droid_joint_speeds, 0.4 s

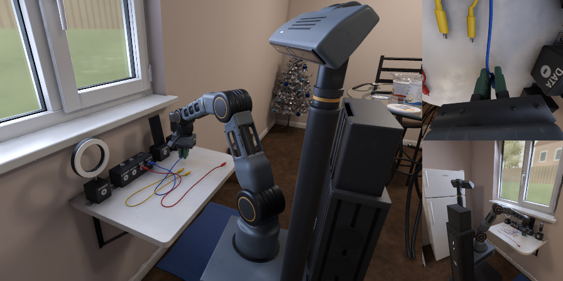R joints 34 24 94 2 59 49, 466 -268 45, 7 -1 -100, 99 10 7, 12. Torso joints 249. Base. Camera -34 656 578, 34 -85 -40, -93 -37 1

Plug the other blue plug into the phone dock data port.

[-0.05, -0.41, 0.48, -0.09, -0.88, -0.70, 0.93, 0.000, 0.000, 0.000, 0.000]
